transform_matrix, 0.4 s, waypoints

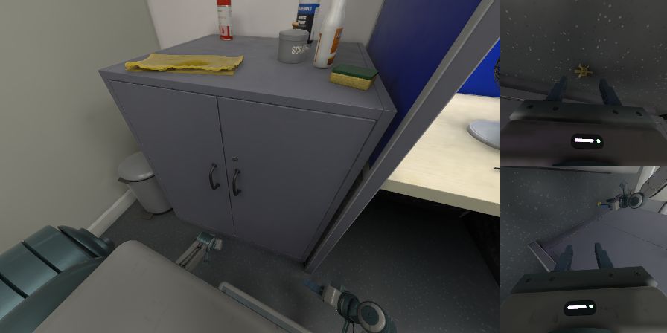R 365 -88 315, 24 70 -67, -14 71 69, 42. L 411 391 56, 29 10 -95, -33 94 0, 62. Camera 125 36 1065, 65 31 -69, 43 -90 0
right matrix: -0.960 -0.138 0.243 0.365 0.077 0.706 0.704 -0.088 -0.269 0.695 -0.667 0.315; gripper: 0.042
left matrix: -0.897 -0.332 0.293 0.411 -0.315 0.943 0.104 0.391 -0.311 0.001 -0.951 0.056; gripper: 0.062

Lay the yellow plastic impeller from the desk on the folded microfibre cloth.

right matrix: -0.960 -0.138 0.244 0.365 0.078 0.705 0.705 -0.089 -0.269 0.696 -0.666 0.316
left matrix: -0.894 -0.341 0.291 0.416 -0.324 0.940 0.106 0.393 -0.309 0.001 -0.951 0.037
